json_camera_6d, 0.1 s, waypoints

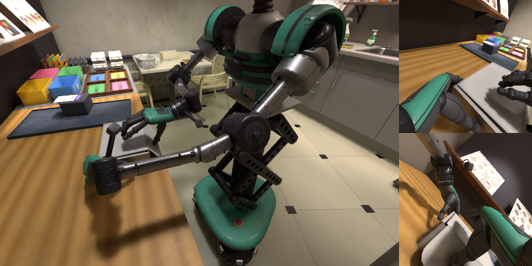R -199 20 627, -62 73 28, -61 -22 -76, 96, tips 18 -12 123, 21 104 125, 4 104 125, -13 105 122, -28 103 103. L -272 96 588, 11 16 98, 99 9 -12, 96, tips 15 12 123, 20 -104 125, 4 -106 125, -13 -107 122, -28 -104 102. Base. Camera 1291, 0 -82 -57
{"right": {"position": [-0.199, 0.020, 0.627], "rotation": [0.499, 0.643, -0.581, -0.608, -0.219, -0.763], "gripper": 0.096, "thumb": [0.018, -0.012, 0.123], "index": [0.021, 0.104, 0.125], "middle": [0.004, 0.104, 0.125], "ring": [-0.013, 0.105, 0.122], "little": [-0.028, 0.103, 0.103]}, "left": {"position": [-0.272, 0.096, 0.588], "rotation": [0.107, -0.982, 0.153, 0.988, 0.089, -0.123], "gripper": 0.096, "thumb": [0.015, 0.012, 0.123], "index": [0.020, -0.104, 0.125], "middle": [0.004, -0.106, 0.125], "ring": [-0.013, -0.107, 0.122], "little": [-0.028, -0.104, 0.102]}, "base": [0.000, 0.000, 0.000]}

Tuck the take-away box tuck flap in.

{"right": {"position": [-0.204, 0.017, 0.624], "rotation": [0.498, 0.643, -0.581, -0.605, -0.222, -0.765], "gripper": 0.086, "thumb": [0.015, -0.006, 0.124], "index": [0.021, 0.103, 0.125], "middle": [0.004, 0.104, 0.125], "ring": [-0.012, 0.103, 0.122], "little": [-0.028, 0.102, 0.104]}, "left": {"position": [-0.270, 0.096, 0.590], "rotation": [0.106, -0.984, 0.144, 0.988, 0.088, -0.125], "gripper": 0.087, "thumb": [0.015, 0.012, 0.123], "index": [0.021, -0.091, 0.128], "middle": [0.004, -0.106, 0.125], "ring": [-0.013, -0.107, 0.122], "little": [-0.028, -0.103, 0.103]}, "base": [0.000, 0.000, 0.000]}
